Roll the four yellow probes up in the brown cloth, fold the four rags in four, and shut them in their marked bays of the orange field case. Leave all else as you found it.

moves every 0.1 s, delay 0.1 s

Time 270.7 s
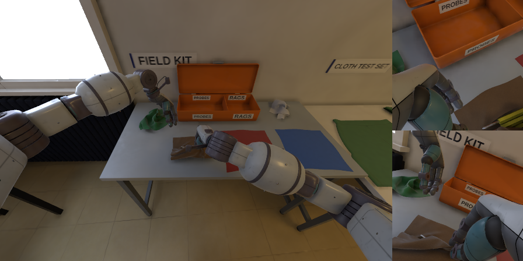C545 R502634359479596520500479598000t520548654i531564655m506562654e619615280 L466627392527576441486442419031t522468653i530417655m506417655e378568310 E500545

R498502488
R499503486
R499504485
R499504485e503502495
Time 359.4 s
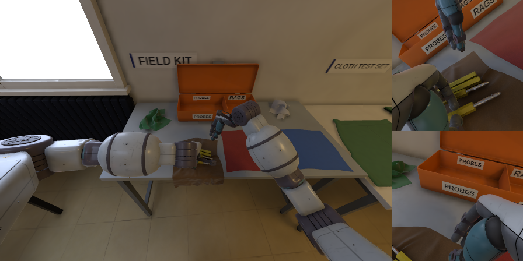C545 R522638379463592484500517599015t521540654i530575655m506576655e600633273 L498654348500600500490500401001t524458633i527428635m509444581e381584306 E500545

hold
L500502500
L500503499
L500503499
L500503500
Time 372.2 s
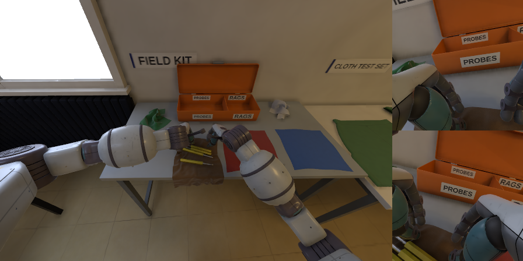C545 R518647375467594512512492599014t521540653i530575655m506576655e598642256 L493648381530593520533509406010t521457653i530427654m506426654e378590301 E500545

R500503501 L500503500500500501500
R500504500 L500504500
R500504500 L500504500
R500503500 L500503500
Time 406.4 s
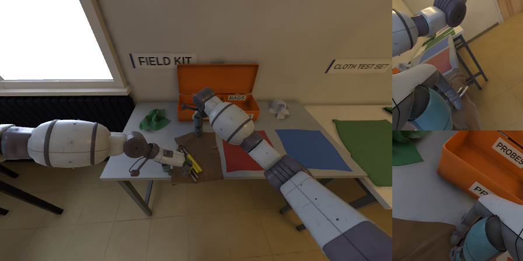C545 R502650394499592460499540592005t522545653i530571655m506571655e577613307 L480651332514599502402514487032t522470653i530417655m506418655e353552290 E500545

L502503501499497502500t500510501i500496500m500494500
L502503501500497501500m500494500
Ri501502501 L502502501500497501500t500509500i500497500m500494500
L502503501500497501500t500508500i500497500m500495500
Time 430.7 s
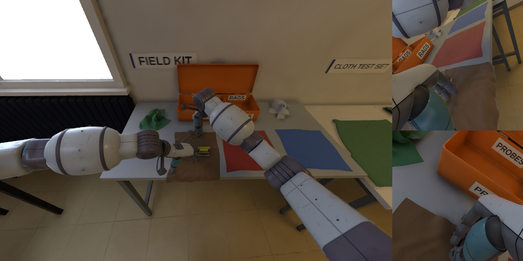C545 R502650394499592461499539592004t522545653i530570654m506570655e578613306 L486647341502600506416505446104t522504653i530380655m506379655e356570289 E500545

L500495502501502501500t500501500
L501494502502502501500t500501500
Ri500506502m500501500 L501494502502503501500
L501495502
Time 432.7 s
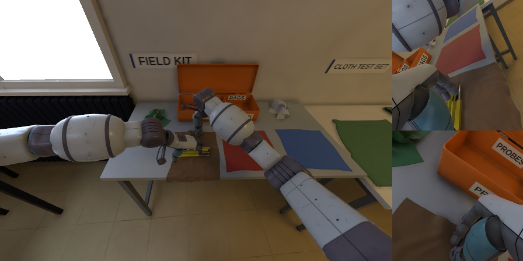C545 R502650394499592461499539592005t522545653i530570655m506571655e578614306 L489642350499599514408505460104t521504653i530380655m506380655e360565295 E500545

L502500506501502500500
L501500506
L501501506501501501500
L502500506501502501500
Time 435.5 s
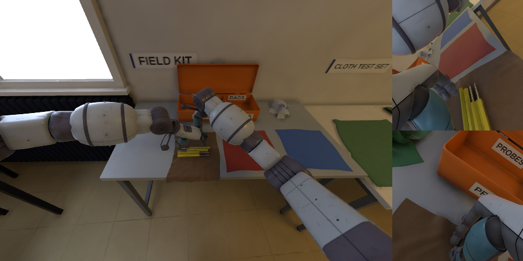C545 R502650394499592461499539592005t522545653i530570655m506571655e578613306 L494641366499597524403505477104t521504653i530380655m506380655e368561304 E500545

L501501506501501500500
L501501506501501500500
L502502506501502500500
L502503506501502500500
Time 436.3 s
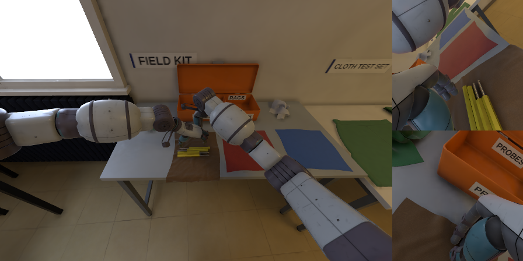C545 R502650394499592461499539592005t522545653i530571655m506571655e578613306 L495642371499596526402505481104t521504653i530380655m506380655e370560306 E500545

R500502500i500504501 L502503505
L501504505
R500503500 L501506504501501500500
L500505504
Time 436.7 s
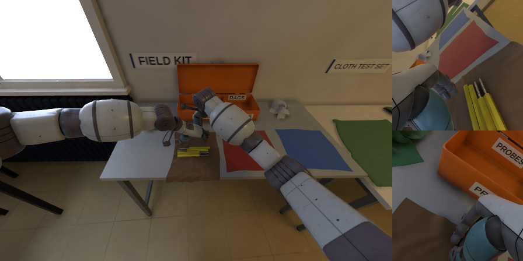C545 R502650394499592461499539592005t522545653i530571654m506571655e578613306 L496644373500596528401505484104t521504653i530380655m506380655e372561307 E500545

L501505504
L501505504500501500500
L501505504e504498503
L500505503
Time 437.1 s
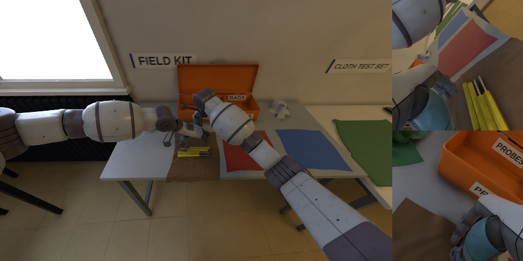C545 R502650394499592461499539592005t522545653i530571654m506571655e578613306 L496646375500596528401505485104t521504653i530380655m506380655e373562308 E500545

Ri500504502 L501505502
L500508500
R500504499 L500506501
R500504499 L500507501
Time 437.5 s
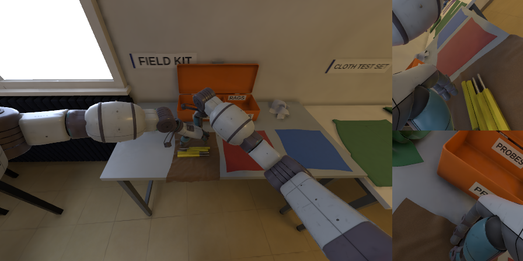C545 R502650394499592461499539592005t522545653i530571655m506571655e578613306 L496648375500596528401505485104t521504653i530380655m506380655e374562309 E500545

L500506502
R500503499i500505501 L500507501
L500505501
hold
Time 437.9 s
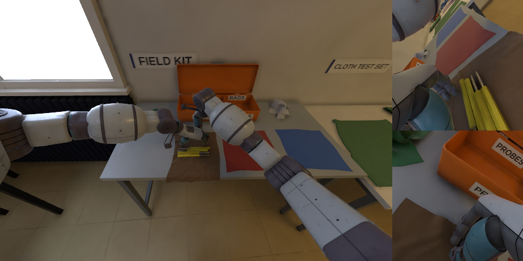C545 R502650394499592461499539592005t522545653i530570655m506571655e578614306 L496651376500596528401505485104t521504653i530380655m506380655e374564309 E500545

hold
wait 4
L500501499
hold
Ri500504501 L500500498
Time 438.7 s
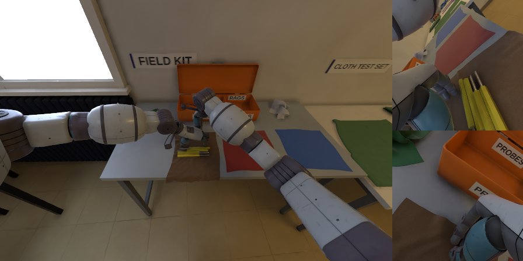C545 R502650394499592461499539592005t522545653i530571655m506571655e578614306 L496651376500596528401505485104t521504653i530380655m506380655e374564309 E500545

L500500497
L500500496
L500501496500500501500
L500500497
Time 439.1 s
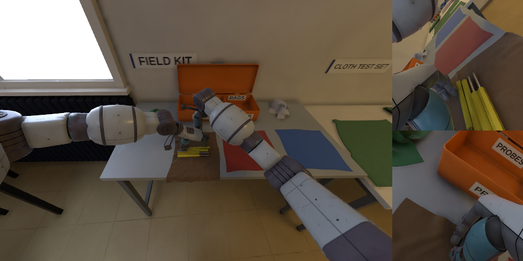C545 R502650394499592461499539592005t522545653i530571655m506571655e578614306 L496651374500596528401505485104t521504653i530380655m506380655e374564308 E500545

L501500497
L501500497
L500501496
L500500496
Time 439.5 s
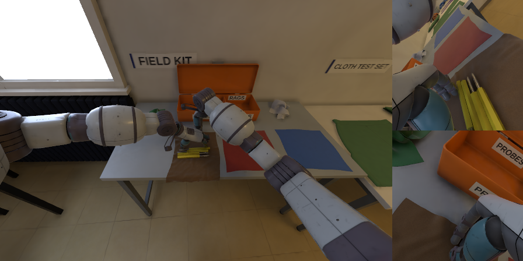C545 R502650394499592461499539592005t522545653i530571655m506571655e578614306 L496651373499596528401504485104t521504653i530380655m506380655e374564308 E500545

L500500496
L501500497
Ri501504501 L500501497
L500500497
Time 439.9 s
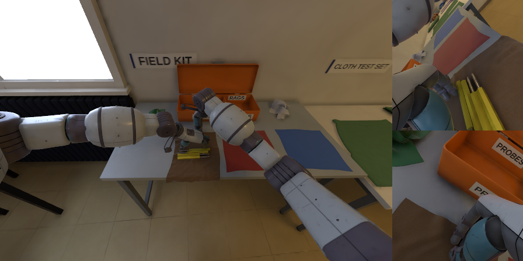C545 R502650394499592461499539592005t522545653i530571655m506571655e578614306 L496651371500596528401504485104t521504653i530380655m506380655e373565307 E500545

L500500496
L500500496
R500503500 L500501496
L500500497500499500500
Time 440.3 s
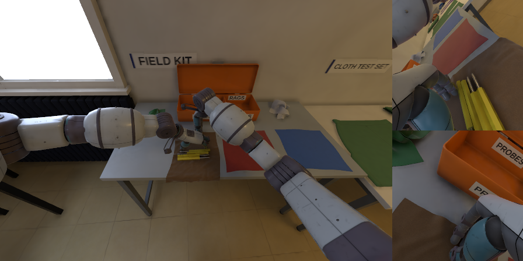C545 R502650394499592461499539592005t522545653i530571654m506571655e578614306 L496651370500596528401504485104t521504653i530380655m506380655e372565307 E500545

L500500497
Ri500504502 L500500496
Rm499500500 L500501497
L500501497
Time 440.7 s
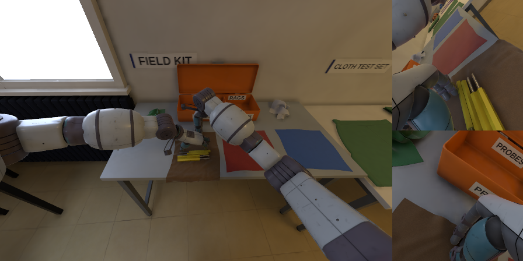C545 R502650394499592461499539592005t522545653i530570655m506571655e578614306 L496651368499596528401504484104t521504653i530380655m506380655e372566306 E500545

Ri500505501
hold
L500500500
Ri500505501
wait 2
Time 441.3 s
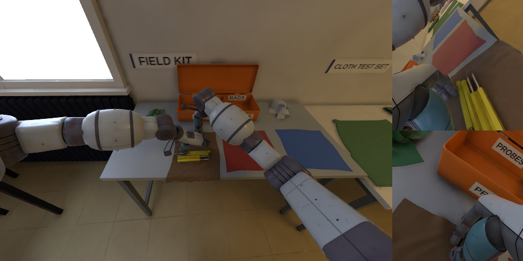C545 R502650394499592461499539592005t522545653i530570654m505571655e578614306 L496651367499596528401504484104t521504653i530380655m506380655e371566306 E500545

hold
Ri500505502m501500500 L500501499
L500501498
L500500498500501500500
L500500497
L500500497
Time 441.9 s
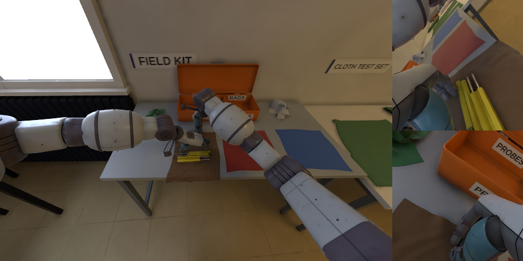C545 R502650394499592461499539592005t522545653i530570655m506571655e578614306 L496651367499596528401504485104t521504653i530380655m506380655e371566306 E500545

L501501496499501501500
L501500496e501495502
L501500496500501500500
L500501497500501500500i500501500
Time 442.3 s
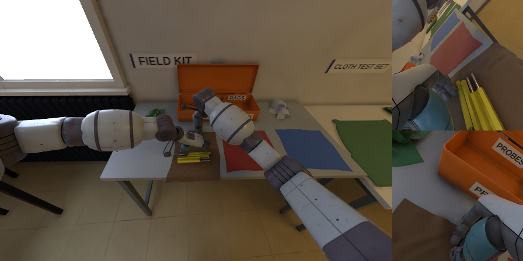C545 R502650394499592461499539592005t522545653i530570655m506571655e578614306 L497651365499596528401503486104t521504653i530380655m506380655e371565306 E500545

L500501496
Ri500506501 L500500496500501500500
L500500496500501500500
L500501496
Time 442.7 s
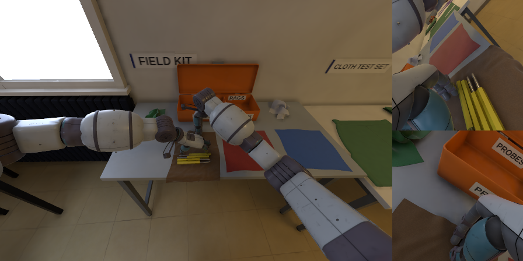C545 R502650395499592461499539592005t522545653i530570655m506571655e578614306 L497651363499596528401503487103t521504653i530381655m506380655e371565305 E500545

L501501496499501500500
L501501497
L500500498500501500500m500501500
Ri501505502 L500500499
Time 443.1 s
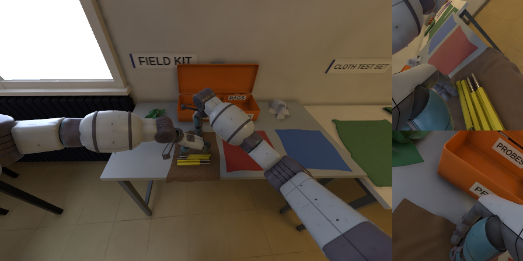C545 R502650394499592461499539592005t522545653i530571654m506571655e578614306 L497651362500596527401503488103t521504653i530381655m506380655e370565305 E500545

L500500499
hold
hold
hold
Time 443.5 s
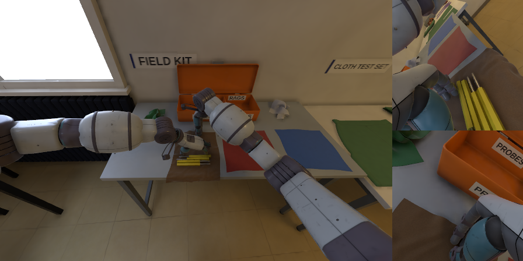C545 R502650395499592461499539592005t522545653i530571655m506571655e578614306 L497651361500596528401503489103t521504653i530381655m506381655e370565305 E500545

R501499500i500506502 L500496502
R502493499t500499500 L499491503
R503484498501500500500 L498483503500500499500
R504477495502499500500i500501500m500501500 L495478501499498498500t500498500i500501500m500501500
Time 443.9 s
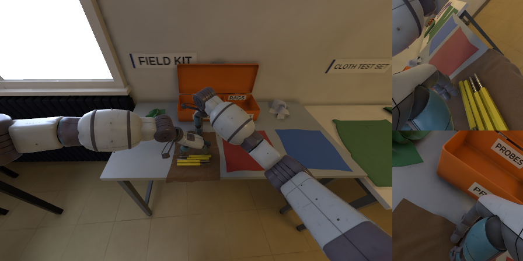C545 R502648394499592461499539592008t521545653i530576656m506571655e578613306 L497648362500596528401503489103t521504653i530381655m506381655e370564305 E500545

R508474485506498501500t500497500i500499499m500504500 L489475495499495496500t500496501i500502501
R512476474510497502500t500499500i500496498m500501500 L483477488499491493500t500499500i500501500
R516482465513496503500t500496500i500500499m500504500 L480483481499489491500t500498500i500501500
R516486462514495503500t500499500i500500499m500501500 L479488478498488491500t500492501i500505500m500503500
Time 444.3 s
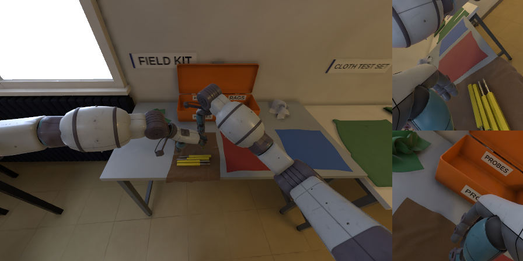C545 R506639387498596471496529596010t521543653i530573655m506573655e586614303 L492639359505596527403510480099t521501654i530382655m506381655e363561299 E500545

R517490461514495503500t500496500i500504500m500504500 L479492478498488491500t500499500i500501500
R516491462514495503500t500499500i500501500m500501500e544510463 L479493478498488490500t500498500i500501500m500501500
R516491462514495503500t500496500i500504500m500504500 L479493478498488490500t500492500i500505500m500503500
R516491461514495503500t500499500i500501500m500501500 L479492477498488491500t500501500i500502500
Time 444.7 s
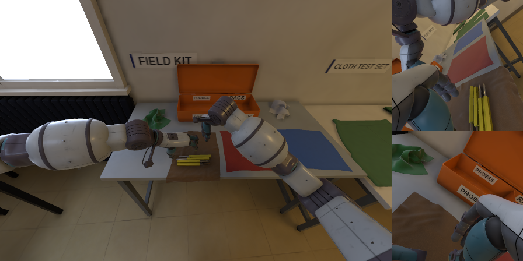C545 R513634373496600492489507599016t521540653i530576655m506576654e603620288 L483635350513596525410522464093t521497654i530385655m506384655e351565284 E500545

R517491461514495504500t500496500i500504500m500504500 L480493477499488491500t500501500
R516492461514495504500t500499500i500501500m500501500 L481495476500489490500t500496500i500503500m500503500
R513495461514495503500t500496500i500504500m500504500 L484499477502489490500t500503499i500498500m499500500e481509457
R509499462515495503500t500499500i500501500m500501500 L486501477504489490500t500498500i500503500m500503500e484510458
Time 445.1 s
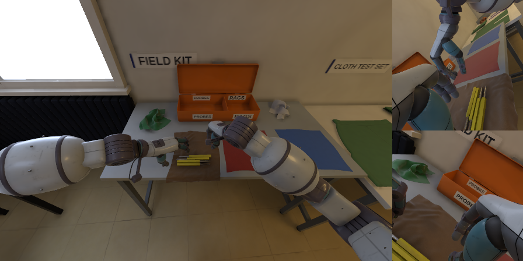C545 R519630358491599513482486597022t521537653i530579655m506580654e619622271 L476632341522594527421533449085t521493654i530389655m506387655e342569267 E500545

R505504463515496503500t500496500i500504500m500504500 L490504478506490490500t500503499i500499499m499500500e488513461
R502507464514496503500t501499500i500501500m500501500 L493506478507491490500i500499500m500501500e491515462
R500508465514496503500t501496500i500504500m500503500 L495506479507492491500i500499500e494516465
R499509466514497503500t500499500i499500500m499500500 L496507480507492491500t500499500e496516467
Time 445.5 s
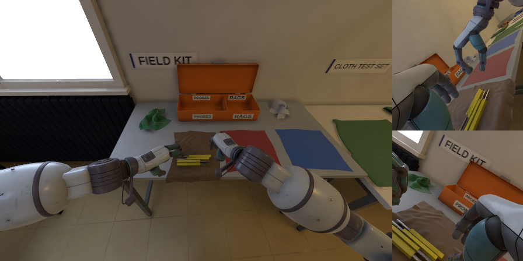C545 R521631345486594532478465591028t521534653i530582655m506583655e631623250 L472633332530588538434548442088t521496653i530387655m506388655e336573251 E500545

R498511465514497504500t500497500i500503500m500503500 L496508479508491491500t500499500e497516468
R498511465515497504500t500499500i499500500m500501500 L495508479509491490500i500499500e499515470
R498512463516496504500t500496500i500504500m500503500 L496508478509491490500i500501500e500517471
R498511463516496503500t500499500i500501500m499500500 L497509478509491490500t500499500i500499500m500501500e502519472
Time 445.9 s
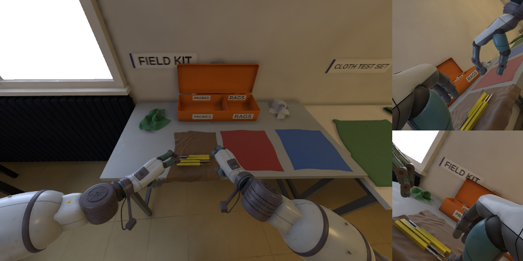C545 R520634332480584550476446581033t521531653i530584655m506585655e636624228 L470635324536579550448562441087t521496653i530388655m506388655e335578238 E500545

R497512464516496503500t500497500i500503500m500503500 L498510480509490491500t500500501i500501500
R497513466516497504500t500500499i501500500m500501500e491502432 L498513483509491491500t500499500i500499500
R496519473515497504500t500497500i500503500m500504500e482507435 L501519489509491491500
R494523483515496504500t500499500i500502500m500502500e465516433 L505524495510492492500t500493500i500503500m500502500
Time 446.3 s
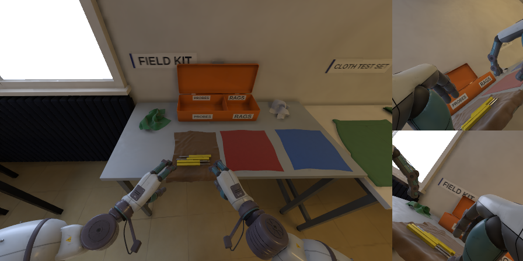C545 R520638319473570566476429566037t521529653i530587655m506587655e636624202 L469639316538567563463574444086t521495653i530388655m506389655e336586228 E500545

R492527493513496504500t500496500i500503500m500503500e449524436 L508526501509493494500t500499500i500503500m500501500
R493528500509497503500t500494500i500506500m500505500e448524451 L508524505508495496500t500496500m500502500
R494528505506498503500t500491500i500508500m500508500e463518476 L507523507506496497500t500502500m500500499
R495528508505498503500t500490500i500510500m500510500e487510502 L506523507505497497500m500500499
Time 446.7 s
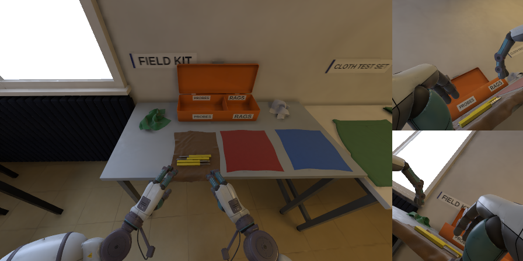C545 R516648317467556576477417551051t521522653i530594655m505594655e617633177 L472649318538555575475584451080t521491653i530390655m506391654e345603224 E500545

R495527510505498502500t500489500i500510500m500511500 L506523508504497498500m500499500
R497525509504499502500t500489500i500511500m500511500 L505523509503498499500
R499520507t500491500i500509500m500509500 L503519508
R500513504 L500512505
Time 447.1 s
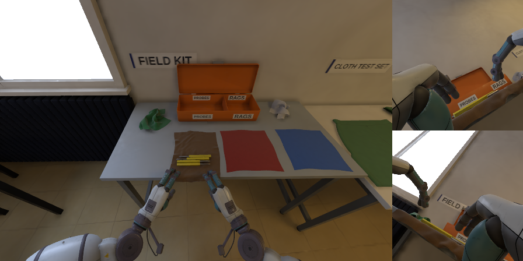C545 R514657320464550579479413545075t521510653i530606655m505606655e619634184 L474657321537550578478586455082t521493653i530390655m506390654e349610223 E500545

R500506502 L499506501500500500500
hold
L500500500
R500500500
